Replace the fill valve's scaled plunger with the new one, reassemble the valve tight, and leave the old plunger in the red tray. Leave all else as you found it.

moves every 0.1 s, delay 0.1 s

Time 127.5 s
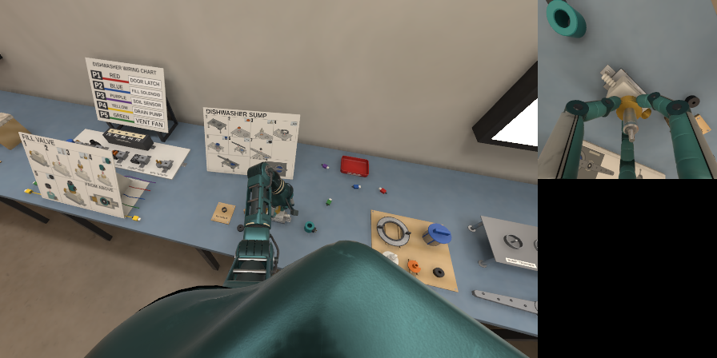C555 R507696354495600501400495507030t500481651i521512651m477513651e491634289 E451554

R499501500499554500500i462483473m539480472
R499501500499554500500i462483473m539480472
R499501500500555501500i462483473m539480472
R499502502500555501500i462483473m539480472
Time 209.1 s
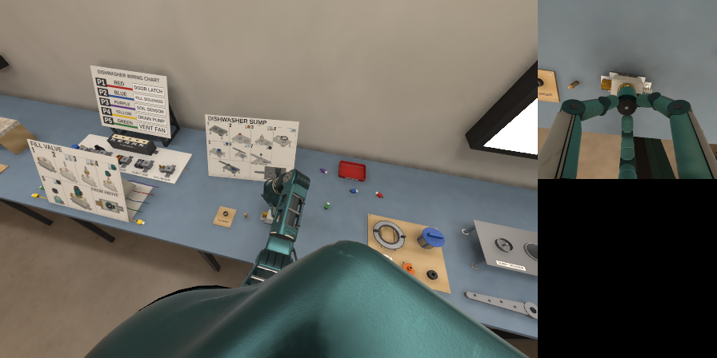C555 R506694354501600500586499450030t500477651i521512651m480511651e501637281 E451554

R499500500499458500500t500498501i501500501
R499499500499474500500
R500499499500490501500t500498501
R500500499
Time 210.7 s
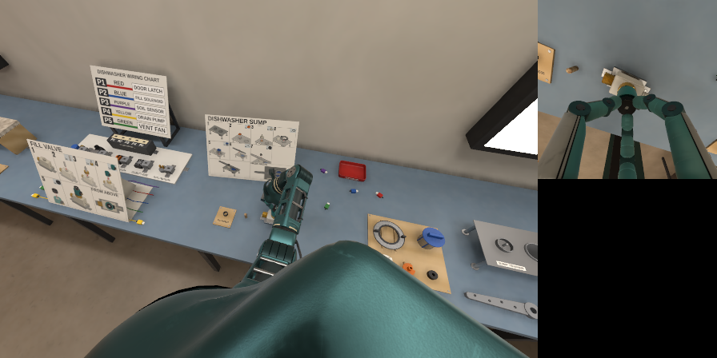C555 R506694354501600499592499461020t500481652i515509652m484509652e503634286 E451554

R499499500500534499500t500532480i466480472m535479470
R499499501500530499500t500532480m534480471
R499499502501522500500m534480471
R501499501501514500500i464479470
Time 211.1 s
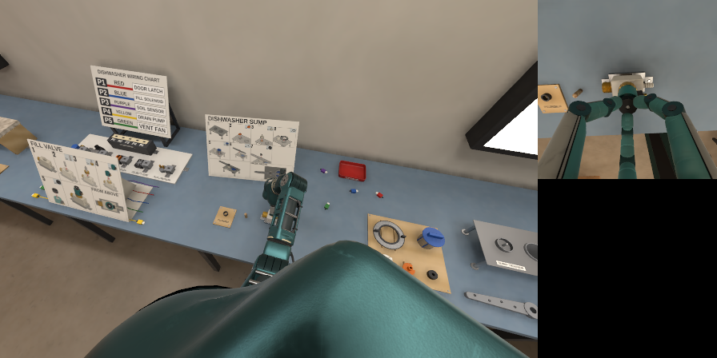C555 R506694354500600498565499424019t500483651i517510652m486508651e500639279 E451554

R502499501501507499500
R503500500t500528482i462478469m532481474
Rt500520486i463479470m532481473
R502504499499501500500
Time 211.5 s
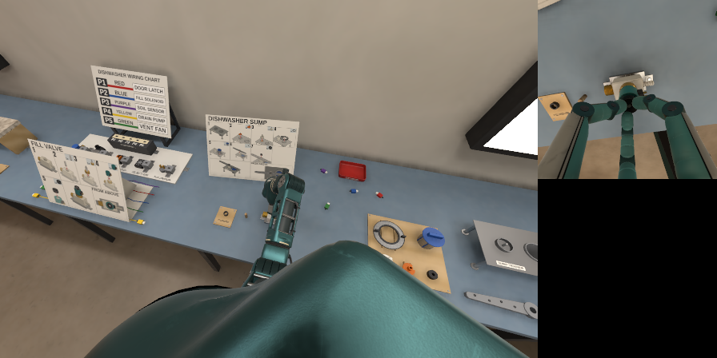C554 R506693355501600500558500419012t500490648i515509651m486508650e499640277 E451554

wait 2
Ri466480472
Rt500513492i474485481m525486482
Rt500497500i492495495m507496496
Rt500485504i506503501m493504502
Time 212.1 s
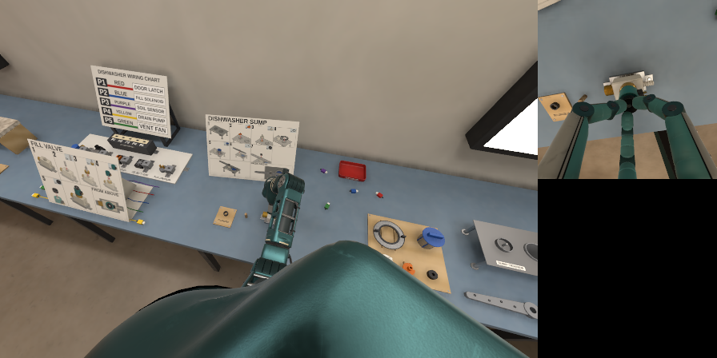C554 R506693355501600500558499419013t500490648i515509651m486508650e499640277 E451554

Rt500483504i508505501m490506502
Rt500482505i510506502m489506502
Rt500493502i506503502m491505502
Rt500499501i502501501m498501501
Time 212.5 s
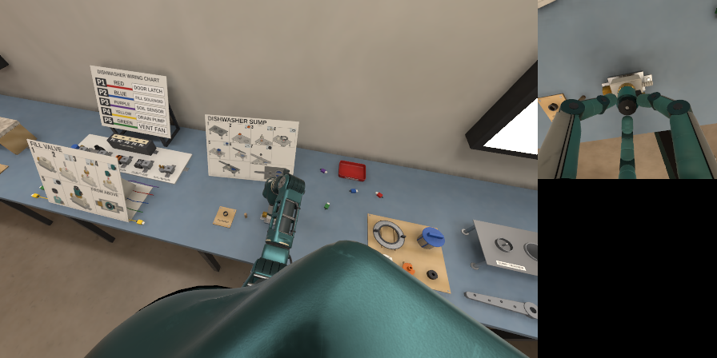C555 R506694354501600499558499418037t500472653i523513652m477513652e499640277 E451554

Rt500502499
R500500499500499500500i499499500m502499500
Rt500501500
R500500500500498500500
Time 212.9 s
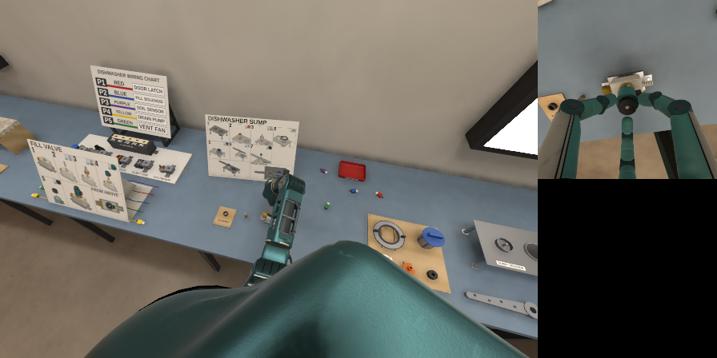C555 R506694354501600499558499419037t500473652i523513653m476514653e499640277 E451554

hold
R500500500500498500500
R500500500500497500500
R500500500500496500500
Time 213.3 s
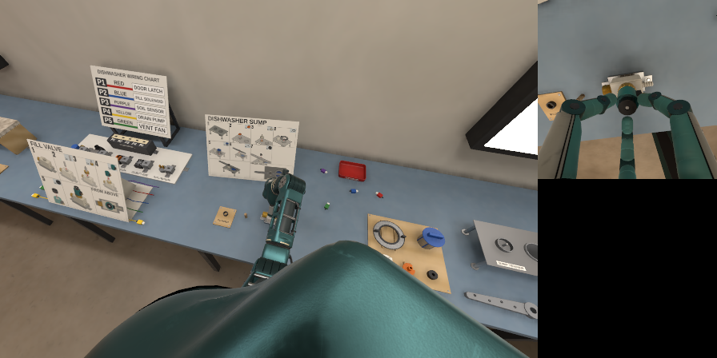C555 R506694354501600499561499421037t500473653i523513653m477513653e499640277 E451554

R500500500500494500500
R500501500500484500500
R500501500500473500500
R501501500499468500500
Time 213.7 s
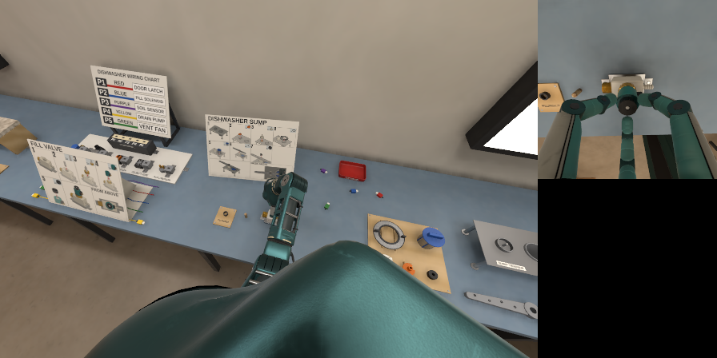C555 R506695354501600500574499433037t500473653i523513653m477513653e500639279 E451554

R500500500499469500500
R500500500500480501500
R500500500
hold
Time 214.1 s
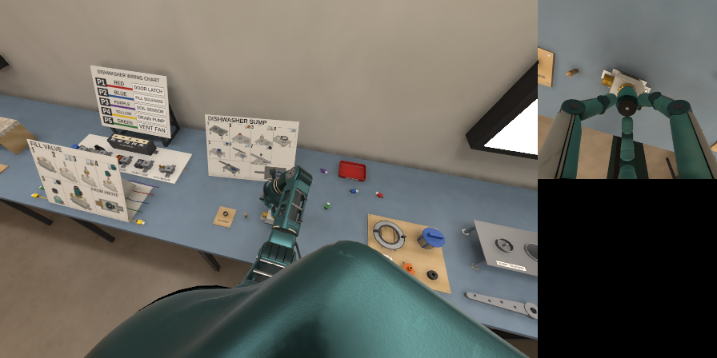C555 R506695354501600500593499464037t500473653i523513653m477513653e503635285 E451554

hold
R500500500500501500500t500506500i495497500m505497500
R500500500500502499500
Rt500506500i495497500m505497500
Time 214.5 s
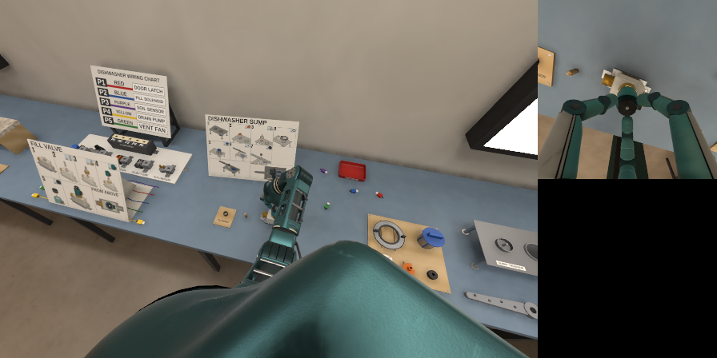C555 R506695354501600500593499463032t500476653i521512653m479512653e503635285 E451554

R499500500500502500500t500506500i495497500m505497500
R500500500500505500500t500504500i495497500m505497500
R500500499500508500500t500502499i498499499m503498499
R500500499500516500500t500514493i483490490m517490490
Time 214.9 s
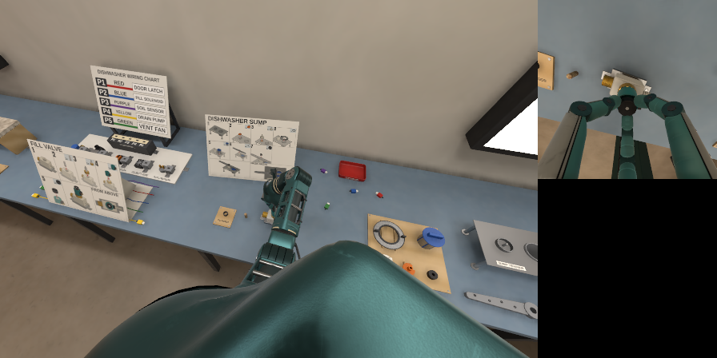C555 R506695354501600500591499458024t500480654i517510654m482510654e503635284 E451554

R500501500500523500500t500525485i470483477m530483477
R499500500500527500500t500529482i466480473m534480473
R500500500500528500500t500531480i463479469m537479469
R500499501501521500500t500531480i461478467m538478467
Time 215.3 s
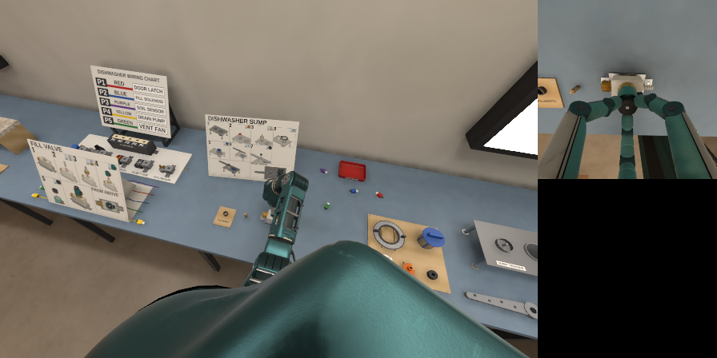C555 R506695354501600498571498430022t500482652i518510653m484509653e501638280 E451554

R501499501501513500500
R502499500501507500500
hold
hold
